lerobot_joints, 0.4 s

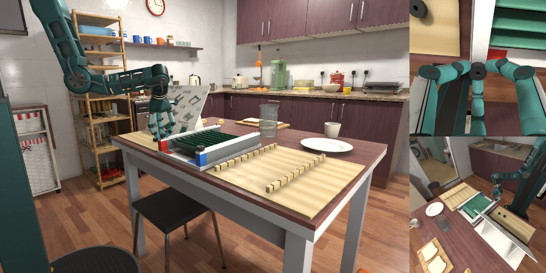R joints 32 6 93 40 -104 88, 393 -111 90, 1 -1 -100, -36 -93 0, 25, tips 0 -21 152, 19 11 152, -18 10 153. Torso joints 794. Base. Camera -55 -935 322, 61 75 -26, 77 -64 -2
{"j1.pos": 31.6, "j2.pos": 6.2, "j3.pos": 93.1, "j4.pos": 40.5, "j5.pos": -103.5, "j6.pos": 87.7, "grip.pos": 17, "thumb_x.pos": 0.0, "thumb_y.pos": -21.0, "thumb_z.pos": 152.4, "index_x.pos": 18.6, "index_y.pos": 10.7, "index_z.pos": 152.4, "middle_x.pos": -17.8, "middle_y.pos": 10.3, "middle_z.pos": 153.0, "t1.pos": 793.7, "forward.pos": 0.0, "left.pos": 0.0, "turn_left.pos": 0.0}

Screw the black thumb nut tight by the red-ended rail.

{"j1.pos": 31.3, "j2.pos": 2.0, "j3.pos": 98.5, "j4.pos": 38.5, "j5.pos": -90.1, "j6.pos": 106.7, "grip.pos": 6, "thumb_x.pos": 0.0, "thumb_y.pos": -13.8, "thumb_z.pos": 149.7, "index_x.pos": 9.1, "index_y.pos": 5.5, "index_z.pos": 147.7, "middle_x.pos": -7.0, "middle_y.pos": 3.4, "middle_z.pos": 147.5, "t1.pos": 793.7, "forward.pos": 0.1, "left.pos": 0.0, "turn_left.pos": 0.0}
